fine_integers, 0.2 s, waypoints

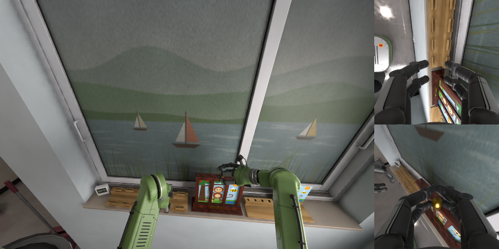R 596 -11 1213, 41 76 -50, 88 -47 0, 0, tips 19 -7 146, 18 6 146, -18 18 146, -18 -17 146. L 451 229 1110, 41 9 -91, 89 19 42, 31, tips 19 24 147, 18 -24 147, -18 -24 146, -18 24 147. Base. Camera 120 26 1701, 86 25 -45, 28 -96 0
59599,-1142,121316,-20181,-12036,-11627,0,1863,-671,14567,1842,619,14622,-1842,1788,14621,-1842,-1678,14626,45106,22901,110959,17827,21956,4831,3143,1867,2352,14668,1842,-2391,14683,-1842,-2350,14637,-1842,2370,14670,0,0,0

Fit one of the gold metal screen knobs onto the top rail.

58191,3656,121316,-20303,-11866,-11743,0,1863,-412,14445,1842,237,14465,-1842,1419,14522,-1842,-1304,14495,45175,22847,110984,17861,21982,4800,3199,1870,2310,14673,1842,-2486,14648,-1842,-2360,14632,-1842,2361,14676,-6,0,-1
